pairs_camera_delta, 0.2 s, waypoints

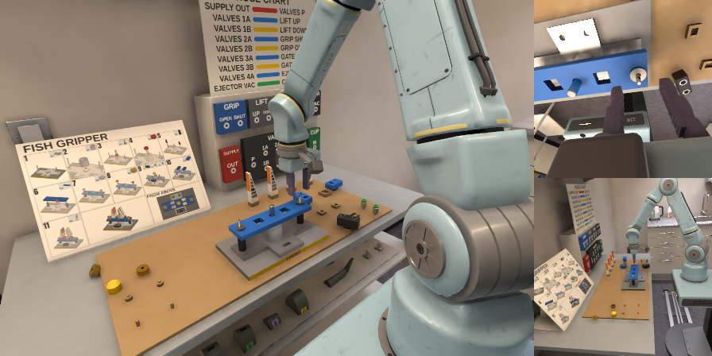R 64 28 678, 6 93 37, 77 -28 57, 40. Base. Camera 410, -6 -93 -37

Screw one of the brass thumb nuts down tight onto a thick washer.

position x=-37 y=+5 z=-15 rotation rx=-1.2 ry=-11.1 rz=-4.4 grip=+1
